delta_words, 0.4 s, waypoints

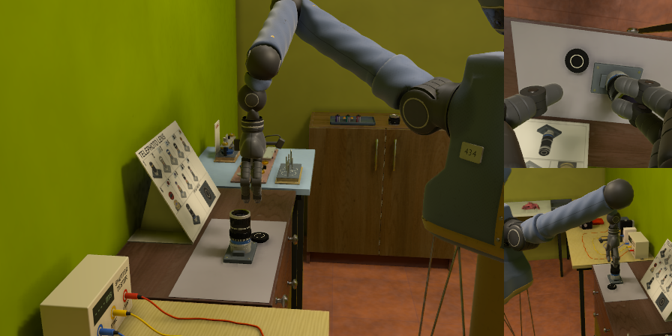R -1 520 1487, 0 100 0, -9 0 -100, 61, tips 0 -42 168, 15 41 170, -15 42 170. Base. Camera 670, 0 29 96, 100 1 0

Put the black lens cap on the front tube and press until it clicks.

R right 13 down 56 away 23 ccw 25 close 1t500500500i500500500m500500500 B500500500
